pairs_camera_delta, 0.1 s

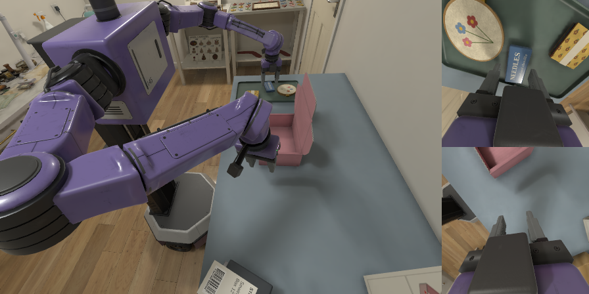R 114 46 559, 29 50 81, 88 21 -44, 46. L 261 -349 1087, 9 67 74, -99 11 2, 61. Base. Camera 623, -10 -67 -73

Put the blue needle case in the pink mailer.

R: position x=+0 y=+0 z=+0 | L: position x=+2 y=+10 z=+11 rotation rx=+0.0 ry=+0.2 rz=-0.1 | base forward=+0 left=+0 turn_left=+0.0
